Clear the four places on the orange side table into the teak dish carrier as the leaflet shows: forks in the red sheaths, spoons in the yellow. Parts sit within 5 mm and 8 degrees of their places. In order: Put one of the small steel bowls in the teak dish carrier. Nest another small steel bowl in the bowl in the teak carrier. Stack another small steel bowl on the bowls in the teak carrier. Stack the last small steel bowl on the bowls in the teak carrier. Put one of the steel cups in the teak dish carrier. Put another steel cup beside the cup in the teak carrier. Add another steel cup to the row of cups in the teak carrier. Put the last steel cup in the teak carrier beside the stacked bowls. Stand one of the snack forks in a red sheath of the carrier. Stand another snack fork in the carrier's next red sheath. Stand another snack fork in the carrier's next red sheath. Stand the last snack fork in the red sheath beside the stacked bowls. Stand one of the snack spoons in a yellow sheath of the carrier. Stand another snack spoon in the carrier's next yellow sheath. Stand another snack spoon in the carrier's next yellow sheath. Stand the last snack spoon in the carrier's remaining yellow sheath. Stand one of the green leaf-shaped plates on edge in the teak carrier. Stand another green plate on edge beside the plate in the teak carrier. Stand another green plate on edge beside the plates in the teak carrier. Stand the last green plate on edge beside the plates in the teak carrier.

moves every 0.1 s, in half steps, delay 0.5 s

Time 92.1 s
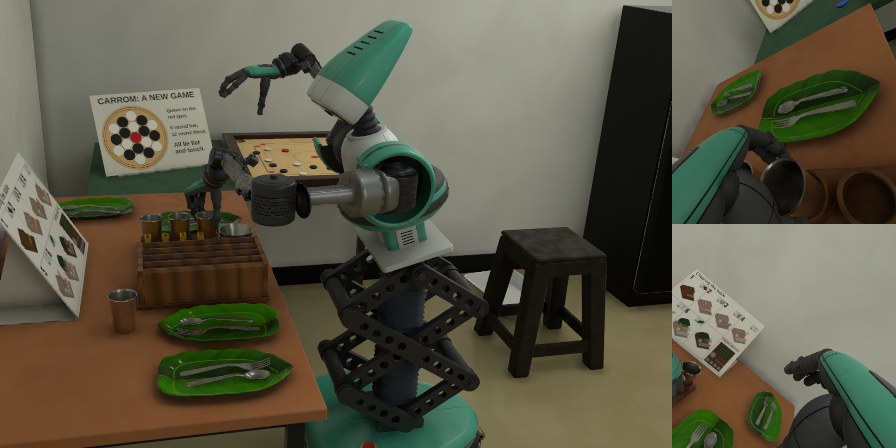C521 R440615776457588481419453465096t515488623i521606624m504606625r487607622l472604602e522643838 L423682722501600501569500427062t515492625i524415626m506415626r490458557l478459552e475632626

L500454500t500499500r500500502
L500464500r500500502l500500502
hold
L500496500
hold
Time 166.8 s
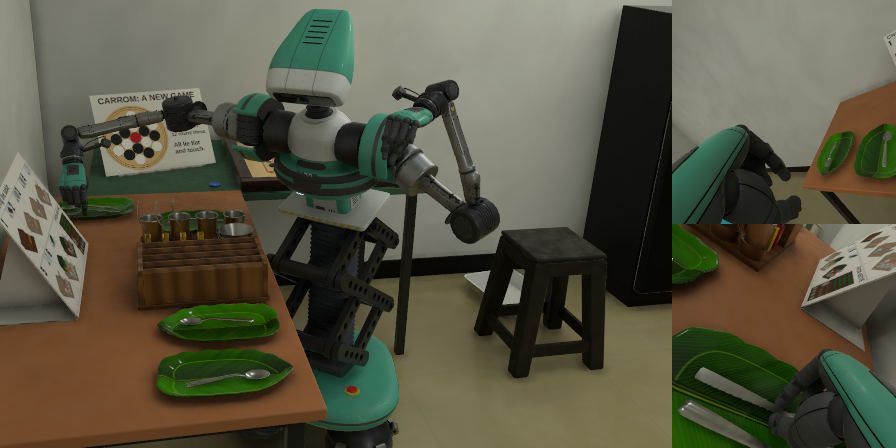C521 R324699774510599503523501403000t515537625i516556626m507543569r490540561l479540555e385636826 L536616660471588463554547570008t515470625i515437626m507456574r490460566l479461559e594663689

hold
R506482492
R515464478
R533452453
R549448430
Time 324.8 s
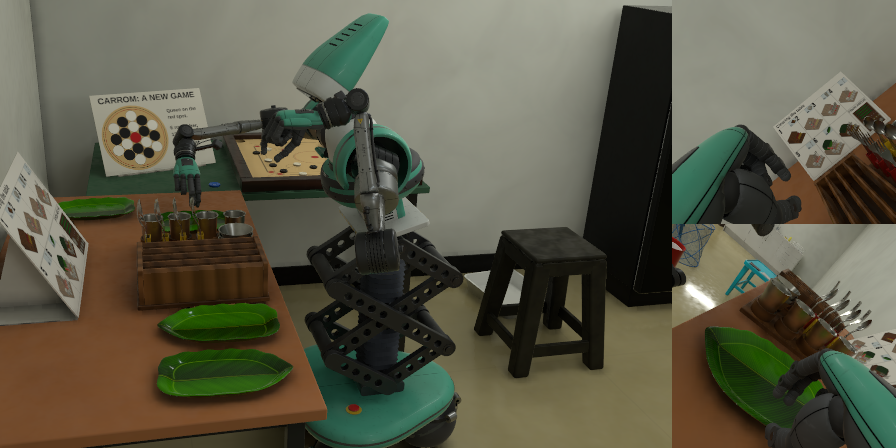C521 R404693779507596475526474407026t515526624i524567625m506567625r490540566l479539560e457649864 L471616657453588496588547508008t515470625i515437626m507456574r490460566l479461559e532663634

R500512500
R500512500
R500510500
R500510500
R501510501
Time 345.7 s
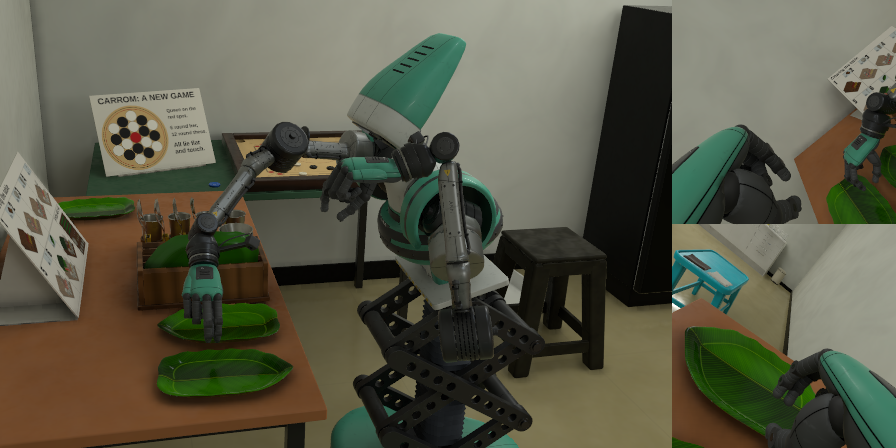C521 R450689582505597475517475405026t515526624i524567625m506567625r490540566l478539559e475620687 L506616570453588496588547507008t515470625i515437626m507456574r490460566l479461559e567663546

R507508502500498500500e496510504
R507506502e496508504
R508508503e494508505
R507506502e496508507
R507506502500498500500
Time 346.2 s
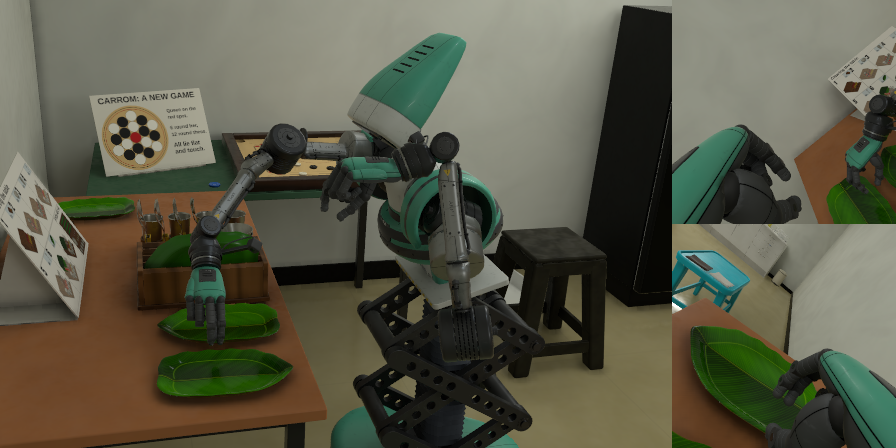C521 R451691583505597475518474405026t515526624i524567625m506567625r490540566l478539559e474622689 L506616570453588496588547507008t515470625i515437626m507456574r490460566l479461559e567663546

R507506502
R507508502
R507508502e494512505
R504508502500498500500
R501510501
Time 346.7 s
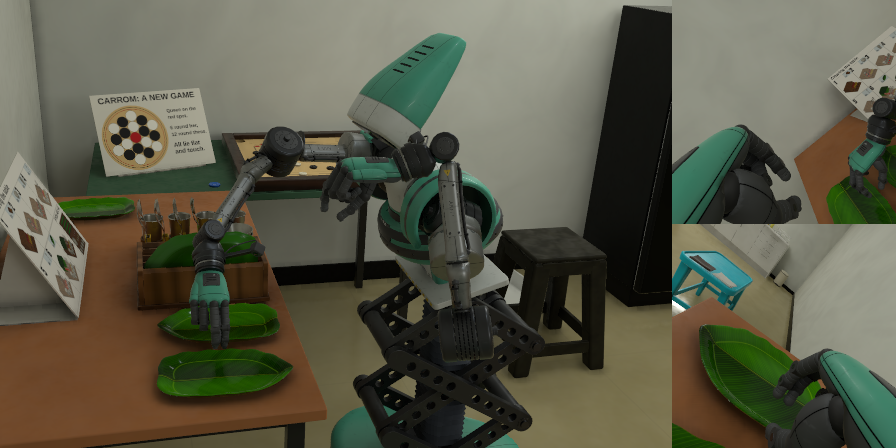C521 R453693583505597475519474405026t515526624i524567625m506567625r490540566l478539559e473624690 L506616570453588496588547507008t515470625i515437626m507456574r490460566l479461559e567663546

R500510500
R501510499e498516504
R500510500e497518506
R499510501e497516506
R500512500
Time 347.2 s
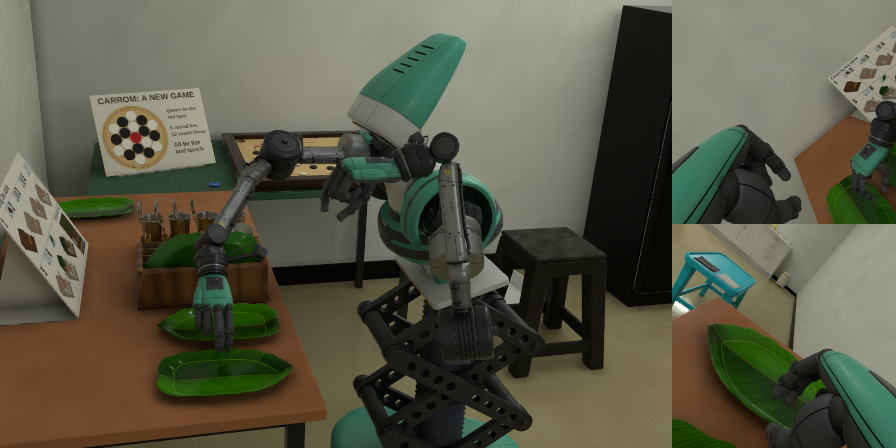C521 R455696583505597475521474406026t515526624i524567625m506567625r490540566l478539559e472627691 L506616570453588496588547507008t515470625i515437626m507456574r490460566l479461559e567663546

R500510500
R501510501
R500498500t500500501
R501498499
hold
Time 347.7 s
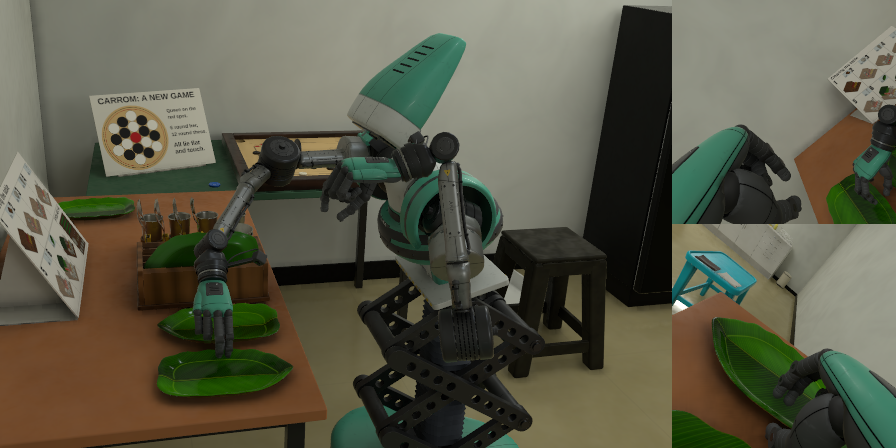C521 R455699583505597475521474406026t515526624i524567625m506567625r490540566l478539559e472631692 L506616570453588496588547507008t515470625i515437626m507456574r490460566l479461559e567663546

hold
hold
hold
Rt500502500i500499500m500498500
Rt500505500i500496500m500496500
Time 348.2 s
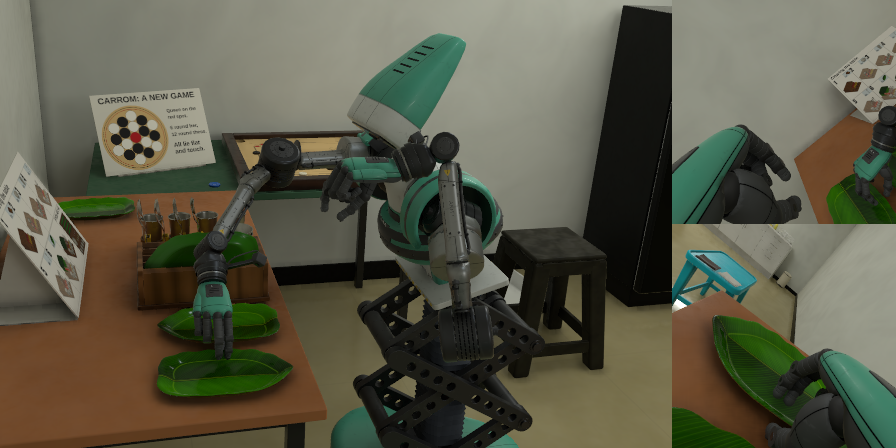C521 R455699583505597475521474406026t515526624i524567625m506567625r490540566l478539559e472631692 L506616570453588496588547507008t515470625i515437626m507456574r490460566l479461559e567663546

Rt500505500m500496500
Rt500505500i500496500m500496500
Rt500505500i500496500m500496500
Rt500505500i500496500m500496500
Rt500505500i500496500m500496500
Rt500499500i500496500m500495500
Ri500496500m500495500
Ri500496500m500495500
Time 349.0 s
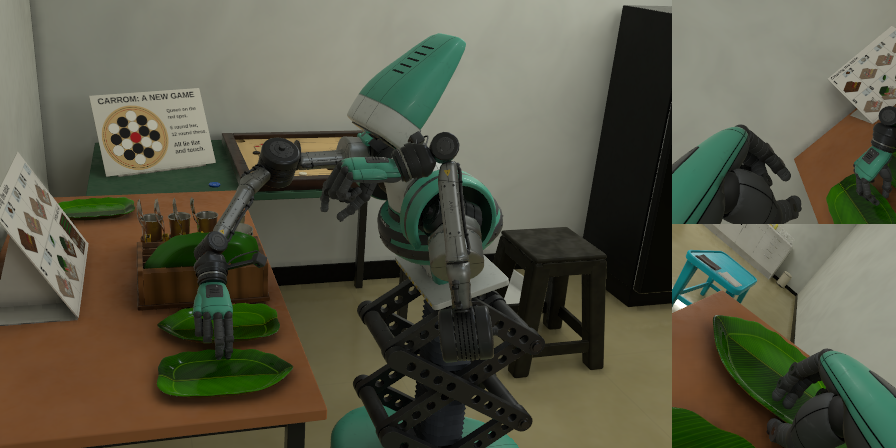C521 R455699583505597475521474406015t515532624i524563625m506562625r490540566l478539559e472632692 L506616570453588496588547507008t515470625i515437626m507456574r490460566l479461559e567663546

Rt500499500i500495500m500501500
Ri500495500m500501500
Rt500504499i499499499m500498499
Rt501510497i499497498m500494498r500500499l500500499
Rt501515495i498495497m499492497r500500497l501500497
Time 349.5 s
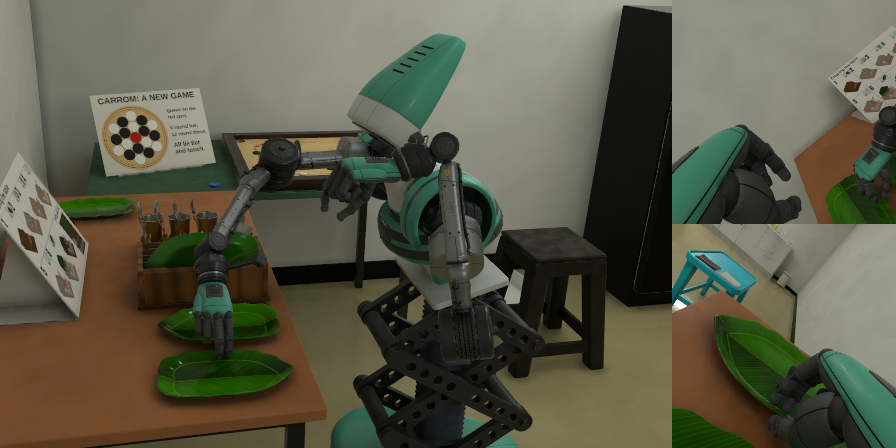C521 R455699583505597475521474406007t515534625i524557625m506556625r490540566l478539559e472632692 L506616570453588496588547507008t515470625i515437626m507456574r490460566l479461559e567663546

Rt502516495i498493497m499493497
R501498501r500500497
R501480501t502515495i499494498r500500497l501500498
R500456500l500500498e497482511
R500436500r500500497l500500498e498472513
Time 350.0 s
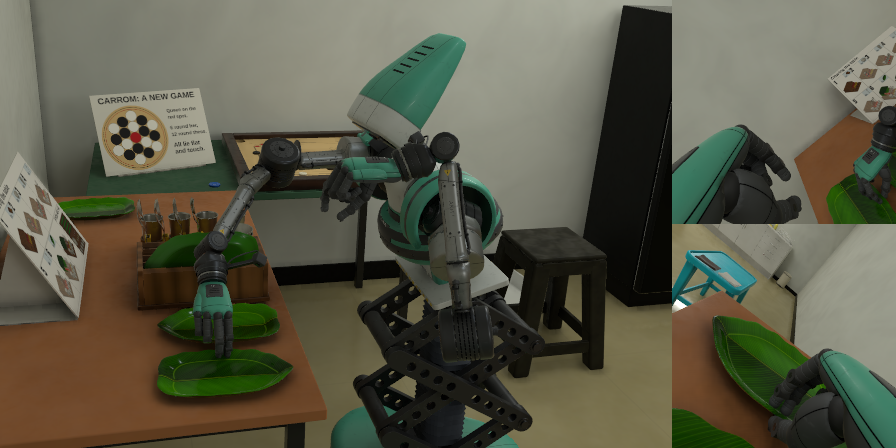C521 R455699583505597475521474406005t515535624i524554625m506554625r490540566l478539559e472632692 L506616570453588496588547507008t515470625i515437626m507456574r490460566l479461559e567663546

R501424501500500500500r500500497l500500498e501458510
R501416501t501512496i498493497m500492496l500501498e505450509
R503418503r500501497l500501498e505452506
R504412510501492504500e507450507
R502404520503484509500
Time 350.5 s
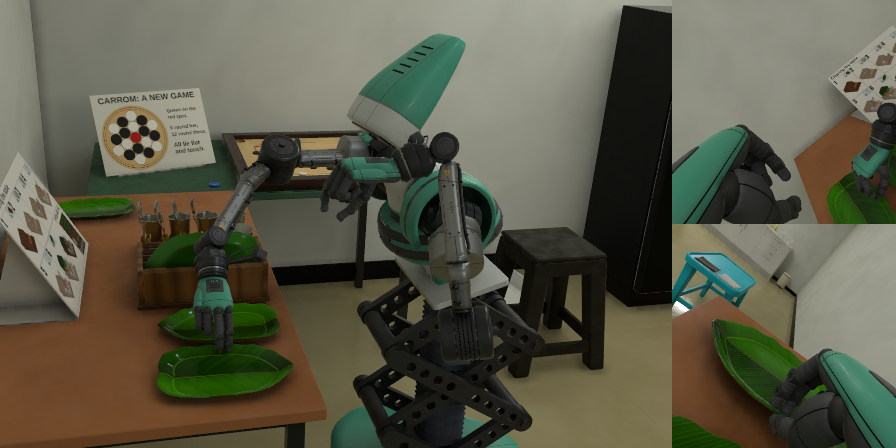C521 R455693583505597475521474406001t515537624i524554625m506553625r490540561l479539555e471628694 L506616570453588496588547507008t515470625i515437626m507456574r490460566l479461559e567663546

R500392535504478516500t500510497r500501499l500501499
R501390551506472519500
R496392564509470522500
R493398569512468524500m499491495r499502499
R490402575516464526500
